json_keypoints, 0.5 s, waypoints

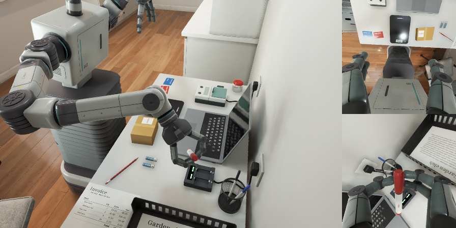R 746 -466 977, 65 -25 -72, -66 -65 -37, 13, tips 0 -16 128, 12 14 129, -12 13 130. L 414 12 1216, 0 0 -100, 0 -100 0, 126, tips 0 75 145, 12 -74 147, -12 -74 147. Camera 796 -931 1545, -21 74 -64, 96 27 0
{"right": {"points": [667.9, -436.0, 1062.8, 756.6, -455.7, 982.8, 734.9, -476.9, 970.6], "thumb": [0.0, -15.9, 127.9], "index": [11.5, 14.5, 129.0], "middle": [-11.5, 13.3, 129.8]}, "left": {"points": [414.5, 11.5, 1335.6, 414.4, -61.3, 1215.4, 414.4, 84.8, 1215.7], "thumb": [0.0, 75.1, 145.4], "index": [11.5, -74.0, 146.6], "middle": [-11.5, -74.0, 146.6]}}

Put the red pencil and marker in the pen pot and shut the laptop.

{"right": {"points": [692.7, -445.5, 1058.4, 805.2, -452.7, 1016.3, 800.3, -471.3, 1011.1], "thumb": [0.0, -11.0, 125.6], "index": [11.5, 10.1, 127.3], "middle": [-11.5, 7.7, 127.3]}, "left": {"points": [414.7, 11.6, 1335.5, 414.5, -61.2, 1215.4, 414.6, 84.9, 1215.6]}}
